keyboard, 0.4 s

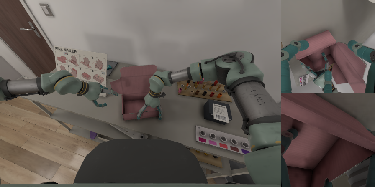R 50 587 351, -16 97 -18, 10 -16 -98, 135, tips 0 -75 147, 66 39 147, -65 38 147. L -183 471 391, 46 80 39, -47 -15 87, 89, tips 0 53 146, 45 -26 147, -46 -26 146. Base. Head 0 49. Camera 616, 0 75 66, 100 0 0

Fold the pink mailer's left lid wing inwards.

R> f4 L> w10
